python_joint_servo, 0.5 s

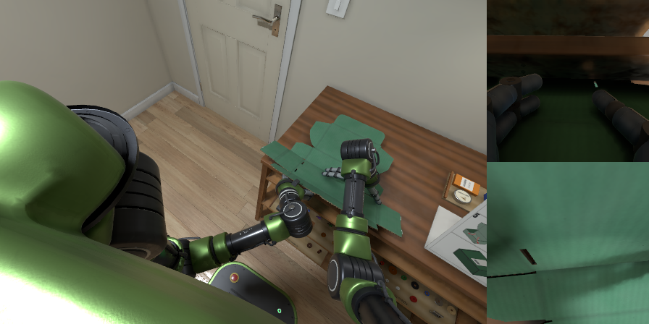R joints -19 25 81 -40 -109 -77, 612 -106 809, 15 4 -99, 5 100 5, 126, tips 0 -104 126, 12 105 127, -12 101 130. L joints -40 -10 116 -61 -85 -49, 508 56 855, 79 -14 -60, 20 98 3, 50, tips 0 33 146, 12 -33 147, -12 -35 146. Torso joints 558. Base. Head 33 57. Camera 86 38 1551, 46 29 -84, 54 -84 0
right.servo_j([-0.336, 0.437, 1.405, -0.694, -1.906, -1.341])
right.gripper.move(0.126)
right.move_thumb(0.000, -0.104, 0.126)
right.move_index(0.012, 0.105, 0.127)
right.move_middle(-0.012, 0.101, 0.130)
left.servo_j([-0.701, -0.167, 2.028, -1.062, -1.484, -0.850])
left.gripper.move(0.050)
left.move_thumb(0.000, 0.033, 0.146)
left.move_index(0.012, -0.033, 0.147)
left.move_middle(-0.012, -0.035, 0.146)
torso.move(0.558)
base.move(0.000, 0.000, 0.000)
head.move(0.570, 0.997)

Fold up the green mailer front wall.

right.servo_j([-0.358, 0.418, 1.354, -0.730, -1.870, -1.313])
right.move_thumb(0.000, -0.101, 0.129)
right.move_index(0.012, 0.092, 0.135)
right.move_middle(-0.012, 0.103, 0.128)
left.servo_j([-0.672, -0.146, 2.004, -1.043, -1.445, -0.857])
left.gripper.move(0.051)
left.move_thumb(0.000, 0.035, 0.146)
left.move_middle(-0.012, -0.033, 0.147)
torso.move(0.556)
